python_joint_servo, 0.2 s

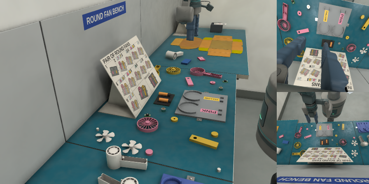R joints 16 22 108 0 50 -16, 515 -134 305, 0 0 -100, 0 100 0, 50. Torso joints 256. Base. Camera 203 921 594, 43 -77 -46, -88 -48 -3
arm.servo_j([0.271, 0.379, 1.886, 0.001, 0.876, -0.272])
arm.gripper.move(0.050)
torso.move(0.256)
base.move(0.000, 0.000, 0.000)

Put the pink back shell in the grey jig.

arm.servo_j([0.343, 0.392, 1.859, 0.011, 0.893, -0.342])
arm.gripper.move(0.037)
